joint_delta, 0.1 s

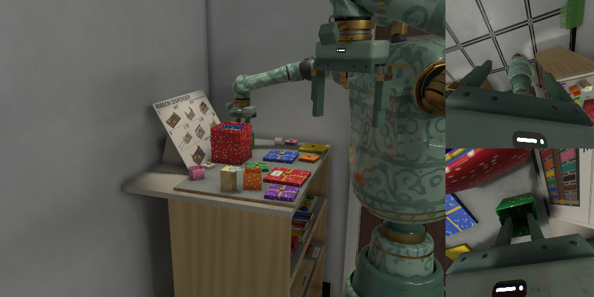R joints 83 86 -89 74 120 -91 -35, 384 -644 88, 0 0 -100, 76 -65 0, 31. L joints 143 72 -104 110 -126 146 -168, 379 378 368, 1 0 -100, 50 -86 0, 110. Torso joints 316. Base. Camera 664 1003 502, -11 -95 -28, -99 12 -3

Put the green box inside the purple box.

R493494497492498511492520 L499499500499501499501500 B500500500
